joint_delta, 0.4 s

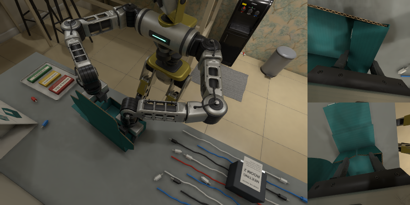R joints 89 24 -89 89 89 -91 -24, 467 -75 931, -1 0 -100, -100 2 1, 60. L joints 86 32 -91 91 81 -84 59, 493 124 897, 10 0 -100, 3 100 1, 57. Torso joints 388. Base. Camera 684 328 1579, -49 -26 -83, -57 82 8

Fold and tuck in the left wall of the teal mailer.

R491499492497489511499499 L474570464655296587627483 T499 B500500500
